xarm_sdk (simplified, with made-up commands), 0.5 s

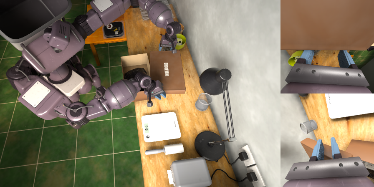R 863 192 175, 50 33 -80, -60 -53 -59, 23. L 685 503 175, -15 -9 -98, -77 -62 17, 70. Camera 1105 -271 1047, -34 39 -86, 79 61 -3
right.set_servo_cartesian([863.5, 192.3, 174.9, -143.5, -4.2, -51.4])
right.set_gripper_position(206)
left.set_servo_cartesian([685.3, 503.0, 174.5, 170.1, 1.5, -51.6])
left.set_gripper_position(630)

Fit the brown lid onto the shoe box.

right.set_servo_cartesian([778.1, 161.1, 181.4, -140.2, -5.9, -46.8])
right.set_gripper_position(203)
left.set_servo_cartesian([584.6, 447.9, 174.1, 173.0, -0.3, -47.7])
left.set_gripper_position(631)
